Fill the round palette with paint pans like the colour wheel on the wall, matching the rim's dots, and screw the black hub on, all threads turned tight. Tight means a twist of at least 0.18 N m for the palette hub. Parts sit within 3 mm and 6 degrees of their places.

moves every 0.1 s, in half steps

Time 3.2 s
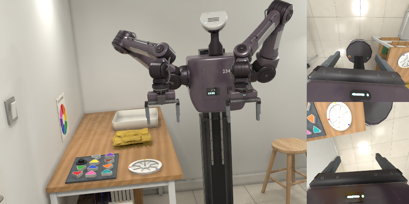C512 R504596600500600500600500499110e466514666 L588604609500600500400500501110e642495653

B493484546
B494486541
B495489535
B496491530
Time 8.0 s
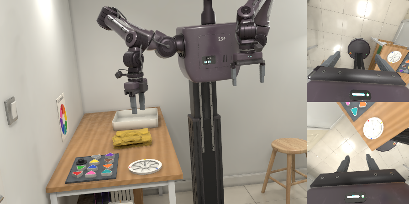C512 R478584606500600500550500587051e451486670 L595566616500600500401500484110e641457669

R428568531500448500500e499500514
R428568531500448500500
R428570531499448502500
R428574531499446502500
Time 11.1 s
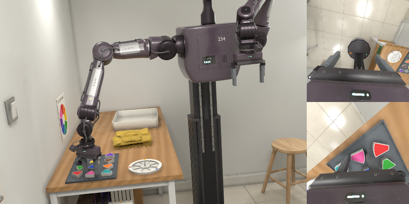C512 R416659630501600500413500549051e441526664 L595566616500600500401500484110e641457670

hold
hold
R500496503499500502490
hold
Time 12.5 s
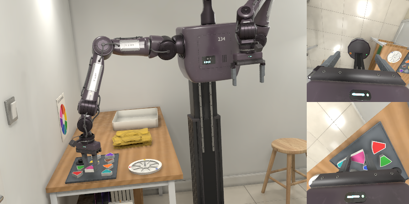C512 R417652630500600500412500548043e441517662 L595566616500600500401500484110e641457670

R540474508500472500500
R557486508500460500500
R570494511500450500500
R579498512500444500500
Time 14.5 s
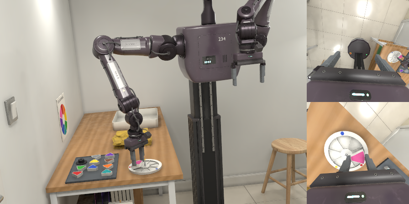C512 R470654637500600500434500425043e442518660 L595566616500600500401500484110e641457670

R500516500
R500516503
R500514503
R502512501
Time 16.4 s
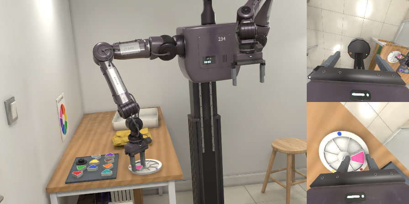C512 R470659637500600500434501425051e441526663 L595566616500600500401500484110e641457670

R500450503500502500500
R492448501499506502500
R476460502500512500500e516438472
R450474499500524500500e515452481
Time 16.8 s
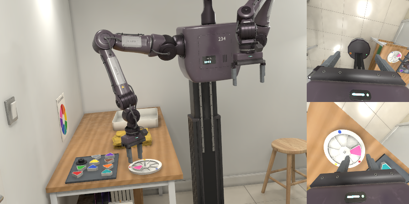C512 R466649637500600500429500430051e444512657 L595566616500600500401500484110e641457670

R427488500500536500500
R410496496500546500500
R397498497500552500500
R394498497500552500500
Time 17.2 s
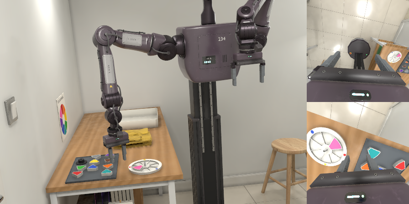C512 R445649635500600501408501460051e445507657 L595566616500600500401500484110e641457670

R396498498500552500500
R396498498499554502500
R393498498499554502500
R394500497500552500500
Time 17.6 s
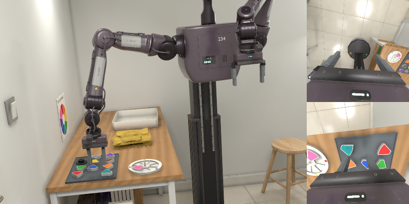C512 R420649634501600500400501501051e443509660 L595566616500600500401500484110e641457670

R396502498500550500500
R406508498499546502500
R420514496500540503500
R446520499500528503500
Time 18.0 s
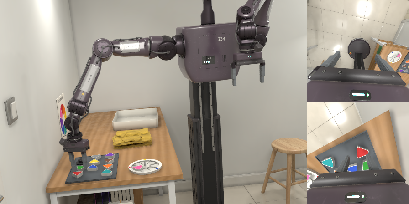C512 R401652633501600500406500534051e441521663 L595566616500600500401500484110e641457670

R468522503499518502500
R486514502
hold
R503496502
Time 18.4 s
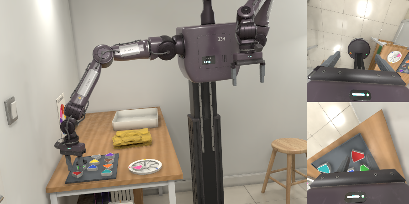C512 R398655633500600500408501539051e441528665 L595566616500600500401500484110e641457670

hold
R502498504
R502510504500500500500
R502520504
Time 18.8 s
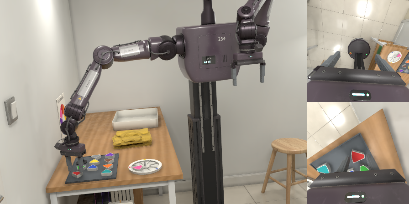C512 R398657633500600500408500539051e440529665 L595566616500600500401500484110e641457670

R502520504
R502514501
R503506502
hold
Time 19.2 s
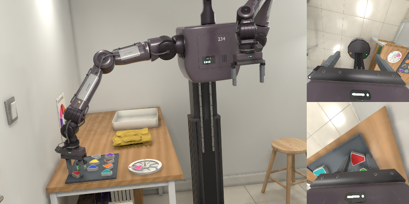C512 R398660633500600500408500539051e441535666 L595566616500600500401500484110e641457670

hold
R502496504500500500490
hold
R503498502
hold
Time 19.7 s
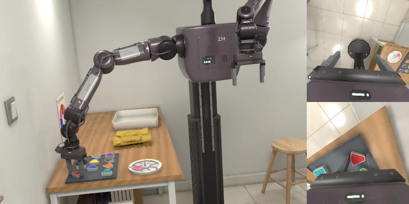C512 R398660633501600500408500539048e441535666 L595566616500600500401500484110e641457670

hold
hold
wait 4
R502494504
hold
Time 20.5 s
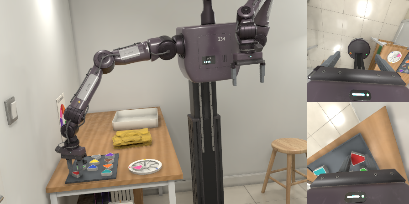C512 R398660633500600500408500539043e441535666 L595566616500600500401500484110e641457670

hold
hold
R502474504
R503450502
R509448504500508500500
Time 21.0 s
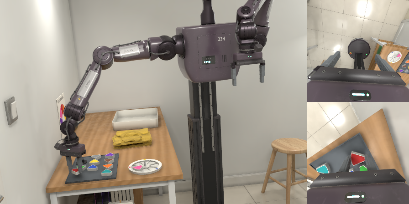C512 R397655633500600500408500539043e441528665 L595566616500600500401500484110e641457670

R521460506500518500500
R533474510500532500500
R543486510500546500500
R554494511500558500500
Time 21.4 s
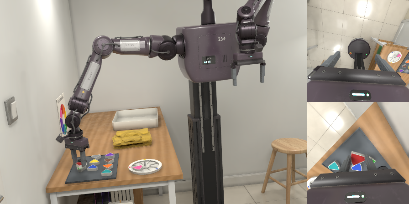C512 R404649634500600500420500560043e441517662 L595566616500600500401500484110e641457670

R561496512500566500500
R563496513500568500500
R563498513500568500500
R563498513500570500500
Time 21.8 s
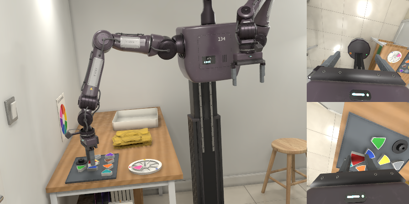C512 R417649637500600500460500592043e442511663 L595566616500600500401500484110e641457670

R563498513500570500500
R561498512500568500500
R563498513500568500500
R563498513500570500500
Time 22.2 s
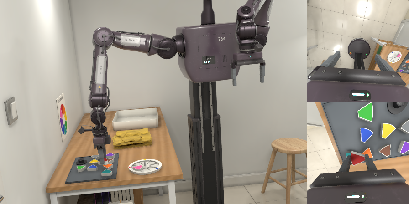C512 R430649639500600500505500600043e442508665 L595566616500600500401500484110e641457670

R563498513500570500500
R564498511500570500500
R563498513501570498500
R561498512500568500500
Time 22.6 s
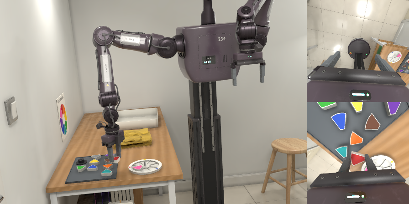C512 R444648641500600500556500583043e442507667 L595566616500600500401500484110e641457670

R561500512500568500500
R563500513500570500500
R563500513500568500500
R557506511500562500500
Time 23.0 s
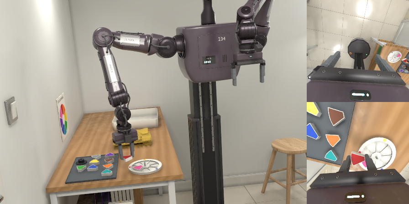C512 R459649644500600500593500537043e442509668 L595566616500600500401500484110e641457670

R548514509500552500500
R535518507500538500500
R521520506500522500500
R509512504498510499500
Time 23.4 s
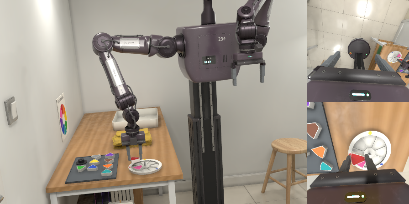C512 R467653645500600500600500507043e441516667 L595566616500600500401500484110e641457670

hold
R500498503500500500500
hold
hold
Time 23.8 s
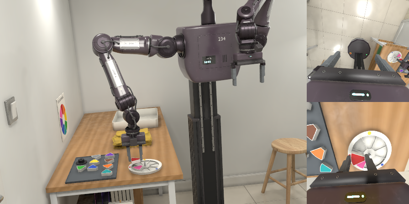C512 R467653645500600500600500506043e441516667 L595566616500600500401500484110e641457670

hold
hold
R502500501
hold
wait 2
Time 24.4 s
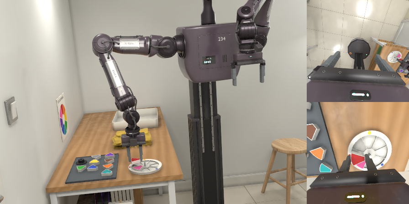C512 R467654645500600500600500506043e441516667 L595566616500600500401500484110e641457670

R500506500
R500514497500502500500
R500516500
R500516503
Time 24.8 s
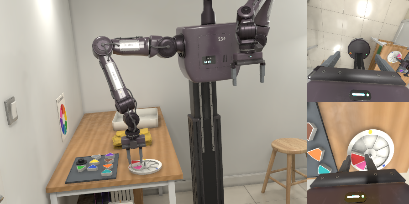C512 R467657645500600500600500505043e440519667 L595566616500600500401500484110e641457670

R500514503
R502512501
R503510502
R502508501
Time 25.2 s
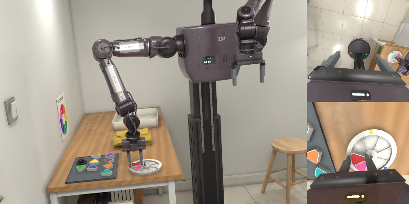C512 R467660645500600500600500505043e440522666 L595566616500600500401500484110e641457670

hold
R502500501
hold
hold
R502500501500500500508
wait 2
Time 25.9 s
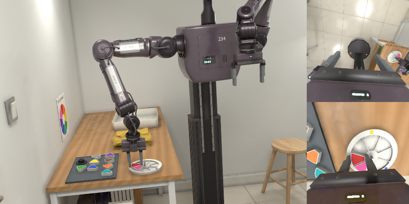C512 R467660645500600500600500505043e440523666 L595566616500600500401500484110e641457669

hold
hold
hold
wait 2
R500472503
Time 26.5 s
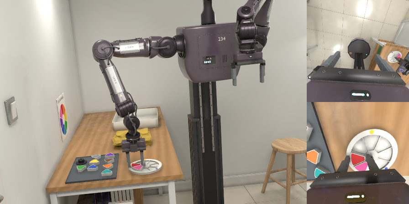C512 R467660645500600500600500505051e440523666 L595566616500600500401500484110e641457670

R499448504
R491448511499504502500
R483460522500510500500
R466476542500518500500
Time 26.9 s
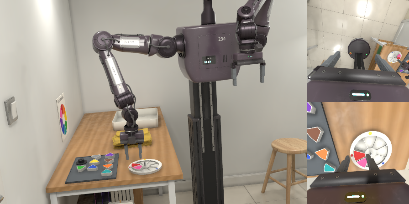C512 R464650647500600500600500502051e441511668 L595566616500600500401500484110e641457670

R448488561500528500500
R433494577500536500500
R423498584500540500500
R421500586500540500500
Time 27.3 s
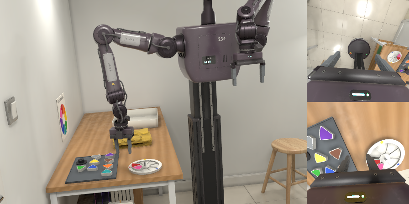C512 R450649662500600500597500476051e443504669 L595566616500600500401500484110e641457669

R424502586500538500500
R430508578499536502500
R442516569499532502500
R461522548500522500500
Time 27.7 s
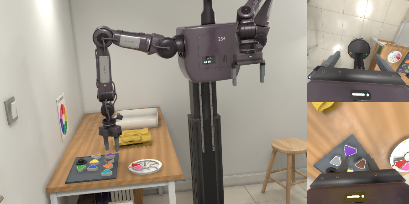C512 R434651680500600500587500450051e442507669 L595566616500600500401500484110e641457669

R477524527500512500500
R490514513
hold
R503498502
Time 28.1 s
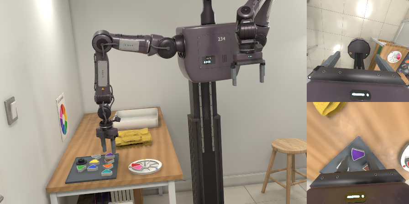C512 R431655683500600500584500445051e441511669 L595566616500600500401500484110e641457669

hold
R502502501
R502512501500502500500
R502522501
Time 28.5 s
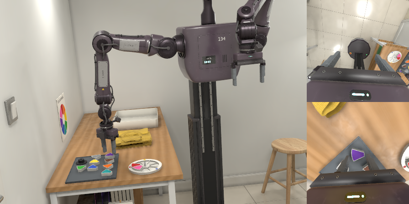C512 R431656683500600500583500445051e441512669 L595566616500600500401500484110e641457669

R502524501
R502518501
R502508501
hold
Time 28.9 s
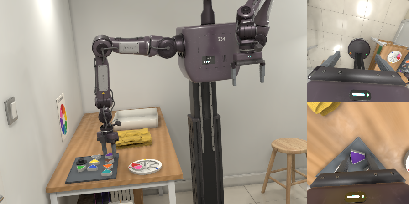C512 R431660683500600500583500445051e440516669 L595566616500600500401500484110e641457669

hold
R502498501500500500490
hold
hold
hold
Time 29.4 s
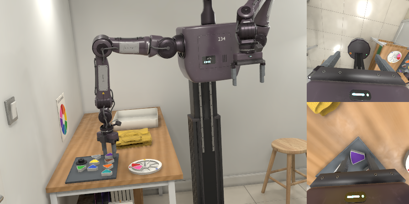C512 R431660683500600500583500445051e440516669 L595566616500600500401500484110e641457669

hold
hold
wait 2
R502474504
R503452502499498502500
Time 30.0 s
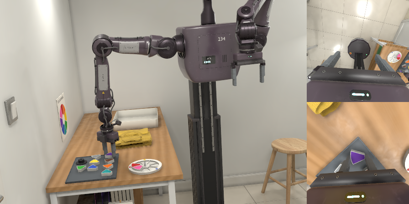C512 R431658683500600500583500445043e441514669 L595566616500600500401500484110e641457669

R505450496499492502500
R513460490500484500500
R523474480500472500500
R533488470500458500500
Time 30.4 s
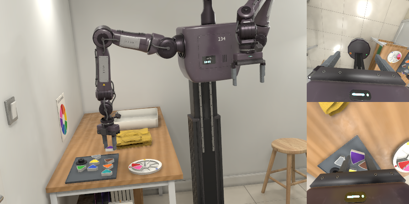C512 R434649680499600500590500456043e443505669 L595566616500600500401500484110e641457669

R540496460500446500500
R547498455500440500500
R548498454500438500500
R548498454500438500500
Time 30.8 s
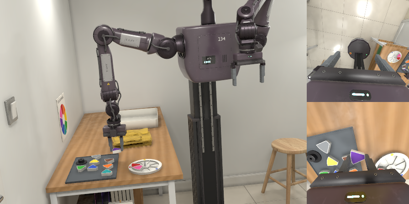C512 R444649670500600500600500499043e443504667 L595566616500600500401500484110e641457669

R549498452500438500500
R548498454500438500500
R548498454500438500500
R548500454500438500500
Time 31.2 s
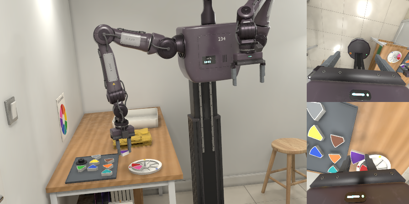C512 R453649661500600500591500541043e443504666 L595566616500600500401500484110e641457669

R550500455500438500500
R550498455498436499500
R548498454498436499500
R549498452500438500500
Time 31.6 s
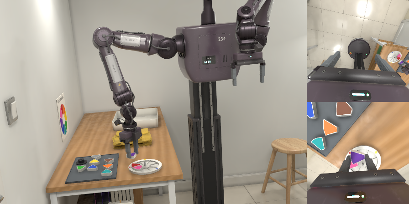C512 R465649649500600500556500583043e442509665 L595566616500600500401500484110e641457670

R549500452500438500500
R548502454500440500500
R542506459499446502500
R537512465499452502500
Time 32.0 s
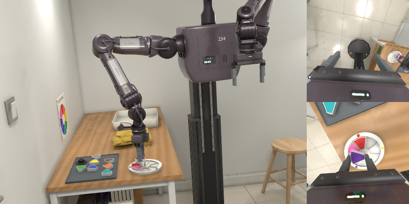C512 R475650638500600500514500599043e441518665 L595566616500600500401500484110e641457670

R527518478500466500500
R517520488500480500500
R508512493
R503502500500498500500
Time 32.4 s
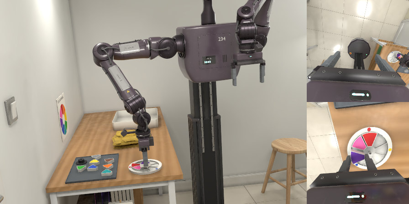C512 R479654634500600500495500600043e440527664 L595566616500600500401500484110e641457670

hold
hold
R500504503
R500512503
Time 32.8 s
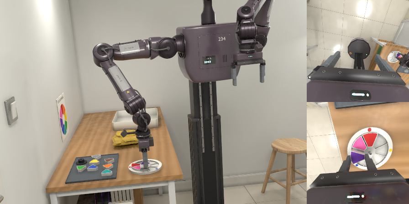C512 R479654634500600500495500600043e440527664 L595566616500600500401500484110e641457670

R502516501
R502516501
R500514503
R500512503
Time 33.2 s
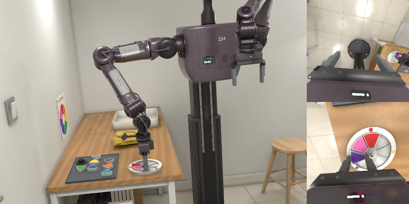C512 R479658634500600500495500600043e441531664 L595566616500600500401500484110e641457670

R500510503
R500508503
R500504503
hold
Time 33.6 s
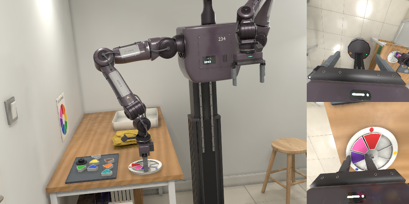C512 R479660634500600500495500600043e441532664 L595566616500600500401500484110e641457670

R503500502
hold
R502498501500500500508
hold
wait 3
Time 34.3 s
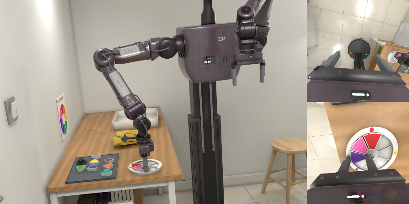C512 R479660634500600500495500600045e441533665 L595566616500600500401500484110e641457670

hold
hold
hold
R502474504
R499450504
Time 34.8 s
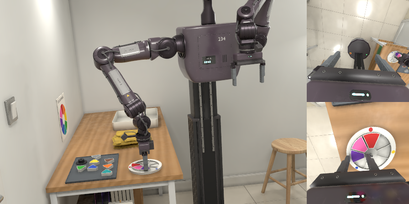C512 R479656634500600500495500600051e441531664 L595566616500600500401500484110e641457670

R491450506500506500500
R477460510500514500500
R452474516500528500500
R431488525500542500500
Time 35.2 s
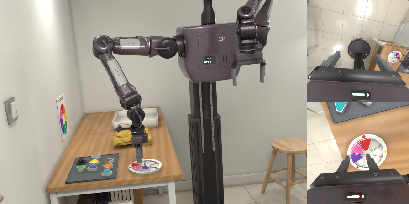C512 R471649636500600500512500599051e441518665 L595566616500600500401500484110e641457670

R413496531498550499500
R402498533498556499500
R398498535500560500500
R400502535502558501500
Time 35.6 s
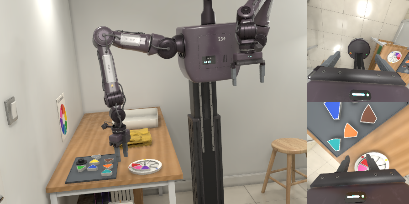C512 R449649644500600500553500585051e442508665 L595566616500600500401500484110e641457670

R410508532499552502500
R424514527499546502500
R446522521500532500500
R469524514500518500500
